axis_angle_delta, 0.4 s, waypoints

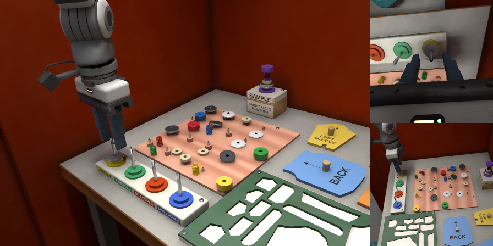R 515 50 65, 0 0 -100, 53 85 0, 41. Base. Camera 7 -243 368, 86 25 -45, 23 -97 -9

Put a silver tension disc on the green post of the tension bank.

position: 5.6 -4.9 2.3; rotation: -0.31 -0.78 0.55 0.1
base: 0.0 0.0 0.0
